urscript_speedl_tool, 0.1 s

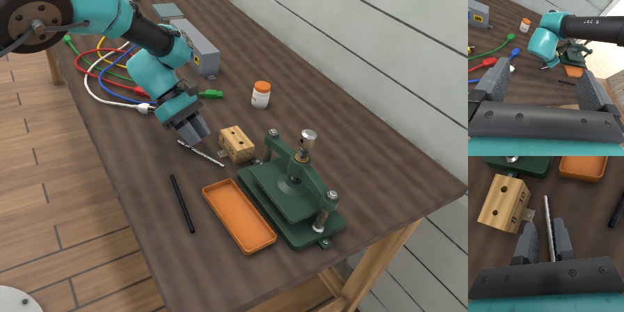R -20 561 671, 64 63 -43, -56 0 -83, 24. L -341 349 725, 96 18 21, 26 -31 -91, 94. Camera 614, 8 67 73, 99 -11 0

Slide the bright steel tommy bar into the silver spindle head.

speedl(in_tool([-0.031, 0.000, 0.072, 0.00, 0.00, 0.00]), a=5) # right
rq_move(189) # right
speedl(in_tool([0.000, 0.000, 0.000, 0.00, 0.00, 0.00]), a=5) # left
rq_move(0) # left
